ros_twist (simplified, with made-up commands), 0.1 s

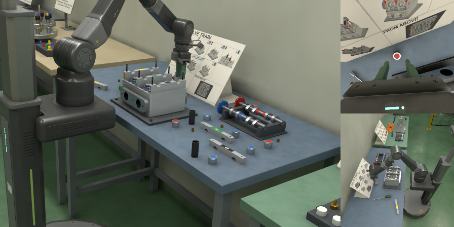R 622 70 92, -1 0 -100, -28 -96 0, 46. Base. Camera -646 -1530 695, 57 74 -36, 81 -59 5

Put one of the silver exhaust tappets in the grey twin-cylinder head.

twist: {linear: {x: -0.006, y: 0.001, z: -0.018}, angular: {x: 0.00, y: 0.00, z: 0.00}}
gripper: {position: 0.046}
cmd_vel: {linear: {x: 0.000, y: 0.000}, angular: {z: 0.00}}
